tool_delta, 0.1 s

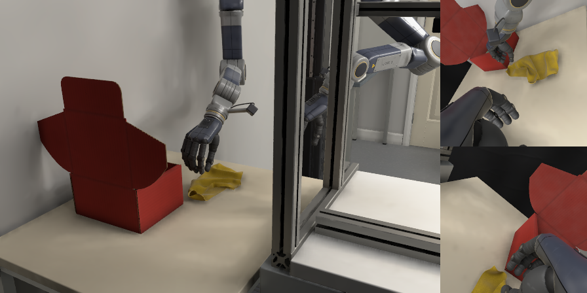R -57 466 1121, -12 97 -19, -49 -22 -84, 22, tips 15 29 124, 21 66 125, 4 66 125, -13 66 122, -28 67 109. L 222 407 1150, 0 100 0, 98 0 20, 39, tips 15 -20 124, 21 -74 125, 4 -74 125, -13 -75 122, -28 -76 109. Base. Camera 549, -1 34 94, 100 3 0

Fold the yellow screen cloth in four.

R506488492504500500502t500499500i500501500m500500500r500501500l500501500 L498506499500500500499t500500500i500501500m500500500r500500500l500500500 B500500500
